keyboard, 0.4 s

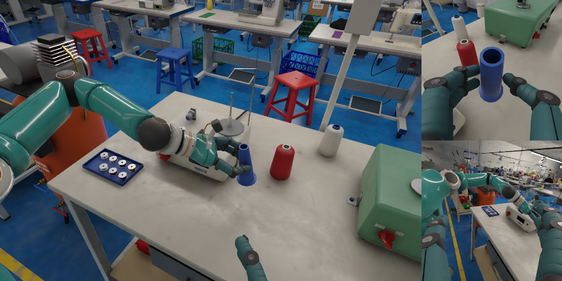R -14 294 112, -53 7 85, 83 -19 53, 126, tips 0 -75 146, 12 74 147, -12 74 147. L 91 442 482, 88 45 15, 14 5 -99, 33, tips 0 25 145, 12 -24 146, -12 -25 146. Camera 1419, 1 62 79, 100 -2 0

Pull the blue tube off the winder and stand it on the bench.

L> d21 f50 s46 k1 e5 j8 x15
